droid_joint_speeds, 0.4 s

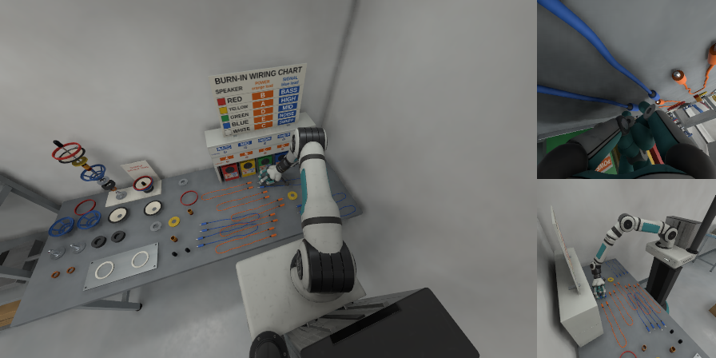R joints 19 71 78 55 50 -138, 658 -34 1, 16 61 -78, 19 75 63, 44, tips 0 33 67, -11 14 90, 17 23 147, -17 23 147, 17 5 83. Torso joints 780. Base. Camera 14 161 919, 57 -20 -80, -33 -94 0

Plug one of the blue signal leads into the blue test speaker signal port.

[0.00, 0.00, 0.00, 0.00, 0.00, 0.00, 0.92, 0.000, 0.000, 0.000, 0.000, 0.000, 0.000, -0.027, -0.037, -0.023, 0.028, -0.039, -0.024, 0.000, 0.000, 0.000, 0.000, 0.000, 0.000, 0.000]
